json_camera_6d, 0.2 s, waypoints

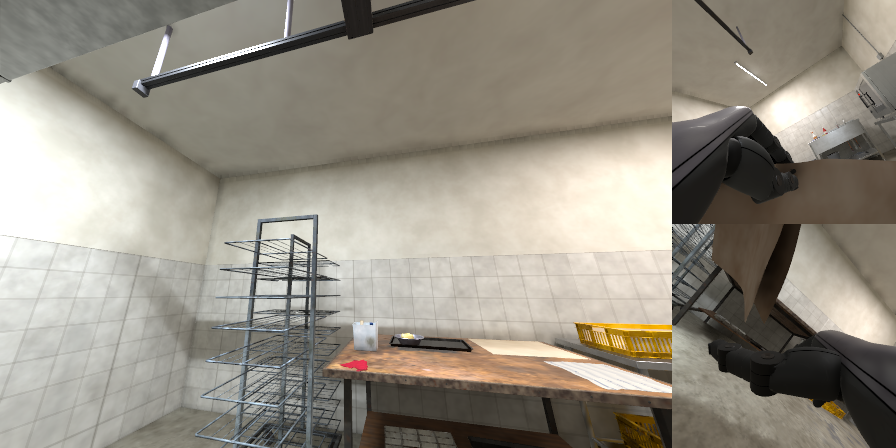R 346 778 -228, 25 90 36, 29 -43 86, 35, tips 99 30 87, 24 81 125, 5 80 125, -13 77 121, -31 61 110. L 152 533 174, 82 45 -36, -55 79 -27, 0, tips 15 -35 125, 21 -50 125, 5 -49 126, -11 -48 122, -36 -85 110. Base. Head 49 -17. Camera 1243, 0 -96 29
{"right": {"position": [0.346, 0.778, -0.228], "rotation": [-0.923, 0.113, 0.369, 0.290, -0.426, 0.857], "gripper": 0.035, "thumb": [0.099, 0.030, 0.087], "index": [0.024, 0.081, 0.125], "middle": [0.005, 0.080, 0.125], "ring": [-0.013, 0.077, 0.121], "little": [-0.031, 0.061, 0.110]}, "left": {"position": [0.152, 0.533, 0.174], "rotation": [-0.164, -0.421, -0.892, -0.550, 0.790, -0.271], "gripper": 0.000, "thumb": [0.015, -0.035, 0.125], "index": [0.021, -0.050, 0.125], "middle": [0.005, -0.049, 0.126], "ring": [-0.011, -0.048, 0.122], "little": [-0.036, -0.085, 0.110]}, "base": [0.000, 0.000, 0.000], "head": [0.849, -0.299]}

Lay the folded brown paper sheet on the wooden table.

{"right": {"position": [0.342, 0.779, -0.228], "rotation": [-0.923, 0.111, 0.369, 0.292, -0.425, 0.857], "gripper": 0.035, "thumb": [0.099, 0.030, 0.087], "index": [0.024, 0.081, 0.125], "middle": [0.005, 0.081, 0.125], "ring": [-0.014, 0.077, 0.122], "little": [-0.031, 0.061, 0.110]}, "left": {"position": [0.149, 0.534, 0.174], "rotation": [-0.164, -0.420, -0.893, -0.551, 0.790, -0.270], "gripper": 0.000, "thumb": [0.020, -0.072, 0.107], "index": [0.020, -0.030, 0.116], "middle": [0.005, -0.038, 0.120], "ring": [-0.011, -0.047, 0.122], "little": [-0.037, -0.087, 0.109]}, "base": [0.021, -0.024, 0.000], "head": [0.849, -0.298]}
